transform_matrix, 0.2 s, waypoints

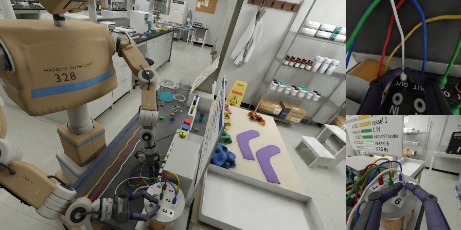R 619 -107 166, 66 73 -17, 74 -67 0, 1, tips 0 -8 146, 0 10 146. L 519 34 50, 40 -13 -91, -29 92 -26, 1, tips 0 8 145, 0 -9 146. Base. Camera 748 -362 752, -38 73 -57, 82 54 16
right matrix: 0.117 0.741 0.662 0.619 0.127 -0.672 0.730 -0.107 0.985 -0.002 -0.173 0.166; gripper: 0.001; thumb: 0.000 -0.008 0.146; index: 0.000 0.010 0.146
left matrix: -0.870 -0.294 0.395 0.519 -0.369 0.920 -0.129 0.034 -0.326 -0.258 -0.910 0.050; gripper: 0.001; thumb: 0.000 0.008 0.145; index: 0.000 -0.009 0.146
base: 0.000 0.000 0.000

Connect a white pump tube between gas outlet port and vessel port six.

right matrix: 0.121 0.744 0.657 0.619 0.141 -0.668 0.731 -0.107 0.983 0.004 -0.186 0.166; gripper: 0.004; thumb: 0.000 -0.013 0.146; index: 0.000 0.012 0.146
left matrix: -0.869 -0.295 0.398 0.519 -0.371 0.920 -0.128 0.033 -0.328 -0.259 -0.908 0.050; gripper: 0.000; thumb: 0.000 0.010 0.144; index: 0.000 -0.008 0.144
